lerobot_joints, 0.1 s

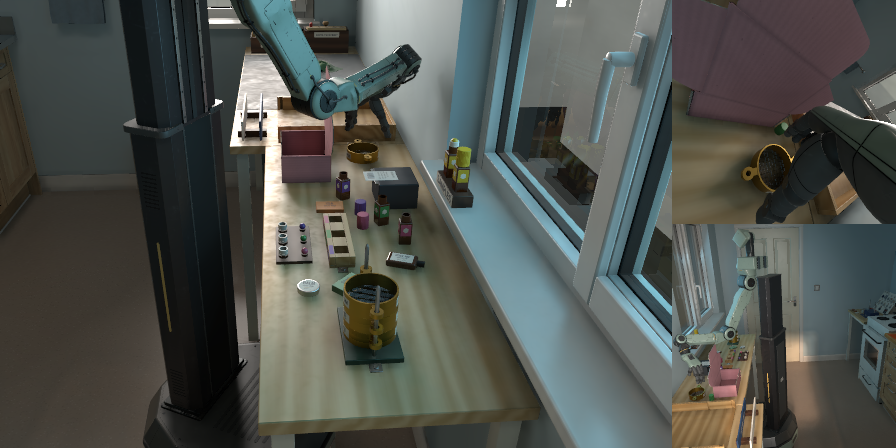R joints -66 25 78 38 -103 -98, 192 532 115, 4 13 -99, -98 17 -2, 115, tips 19 -13 148, 27 125 149, 5 126 150, -16 126 145. Torso joints 795. Base. Camera 781 -1181 770, -33 81 -48, 92 38 2
{"j1.pos": -65.6, "j2.pos": 25.3, "j3.pos": 77.6, "j4.pos": 37.6, "j5.pos": -102.8, "j6.pos": -98.3, "grip.pos": 100, "thumb_x.pos": 19.1, "thumb_y.pos": -12.5, "thumb_z.pos": 147.5, "index_x.pos": 27.3, "index_y.pos": 124.9, "index_z.pos": 149.2, "middle_x.pos": 4.8, "middle_y.pos": 125.5, "middle_z.pos": 150.0, "ring_x.pos": -16.4, "ring_y.pos": 126.1, "ring_z.pos": 145.4, "t1.pos": 794.9, "forward.pos": 0.0, "left.pos": 0.0, "turn_left.pos": 0.0}

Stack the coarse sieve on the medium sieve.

{"j1.pos": -68.3, "j2.pos": 30.9, "j3.pos": 65.9, "j4.pos": 37.9, "j5.pos": -101.5, "j6.pos": -107.2, "grip.pos": 100, "thumb_x.pos": 19.3, "thumb_y.pos": -12.6, "thumb_z.pos": 147.5, "index_x.pos": 27.2, "index_y.pos": 124.9, "index_z.pos": 149.3, "middle_x.pos": 4.9, "middle_y.pos": 125.7, "middle_z.pos": 150.0, "ring_x.pos": -16.3, "ring_y.pos": 125.5, "ring_z.pos": 145.4, "t1.pos": 794.9, "forward.pos": 0.1, "left.pos": 0.0, "turn_left.pos": 0.0}
